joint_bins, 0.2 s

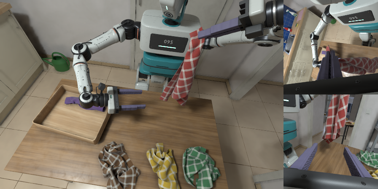R joints 78 49 -86 77 -16 80 -95, 456 -101 202, -31 93 -17, 95 32 0, 79. L joints 130 29 -87 54 -17 108 -104, 389 84 538, -32 -71 -62, -40 70 -59, 2. Torso joints 305. Base. Camera 869 -77 800, -59 -3 -80, -14 99 6

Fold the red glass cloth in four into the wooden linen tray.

125 113 128 122 125 124 127 153 128 128 128 128 128 128 128 0 128 128 128 128
